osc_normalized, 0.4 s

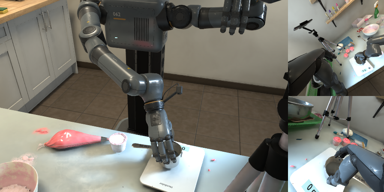R 618 291 75, -6 31 -95, 98 18 -1, 69, tips 17 5 123, 27 89 125, 6 92 125, -16 84 121. L 452 404 452, 0 0 -100, -100 0 0, 96, tips 17 13 122, 29 -106 123, 6 -107 125, -18 -107 121. Camera 1218 372 670, -81 -23 -54, -28 96 0

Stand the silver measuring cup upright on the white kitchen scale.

[0.003, 0.003, -0.042, 0.000, 0.000, 0.001, -0.12, 0.000, 0.000, 0.000, 0.000, 0.000, -0.006, 0.000, 0.000, 0.000, 0.000, 0.000, 0.000, -0.001, 0.001, 0.000, 0.000, 0.000, 0.001, -1.00, 0.000, 0.000, 0.000, 0.000, 0.000, 0.000, 0.000, 0.000, 0.000, 0.000, 0.000, 0.000]
